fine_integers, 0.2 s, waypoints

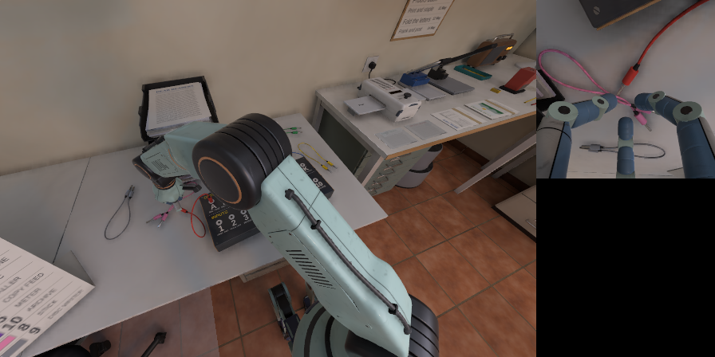R 500 394 808, 17 17 -97, -70 71 0, 23, tips 0 -19 147, 17 10 146, -17 10 146. Base. Camera 54 184 1394, 58 -21 -79, -34 -94 0
50004,39406,80751,-11082,26965,1317,2321,0,-1923,14692,1714,997,14613,-1709,992,14628,0,0,0

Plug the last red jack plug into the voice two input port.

50000,39403,80745,-11081,26968,1315,1765,0,-3023,14692,814,497,14713,-809,492,14728,0,7,0
